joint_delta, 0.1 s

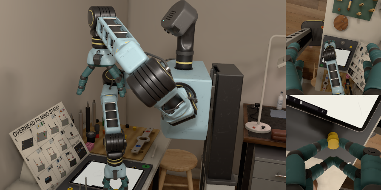R joints 85 -10 -123 93 -94 60 96, 285 80 51, -4 -4 -100, -99 -15 4, 14, tips 18 -15 129, 19 15 130, -19 4 126, -19 -4 126. L joints 153 61 -107 116 -45 111 59, 312 236 513, 0 0 -100, 100 0 0, 112, tips 19 66 131, 19 -66 131, -19 -66 131, -19 66 131. Torso joints 743. Base. Camera 124 1261 820, 6 -95 -29, -100 -7 4

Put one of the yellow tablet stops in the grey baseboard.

R478496490481484493497487t501535478i500451449m500463464r500537464 L500499500499501500500500 B500500500
